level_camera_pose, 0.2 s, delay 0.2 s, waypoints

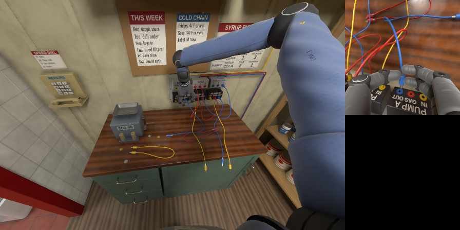R 115 525 746, 19 97 16, -97 21 -13, 3, tips 0 -15 159, 15 7 160, -15 14 161. Base. Camera 1601, 0 66 76, 100 0 0
R529631436519597516403521487003t500500500i500500500m500500500 B500500500

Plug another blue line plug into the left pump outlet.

R530643449523596518404526488000t500519487i500486491m500483490
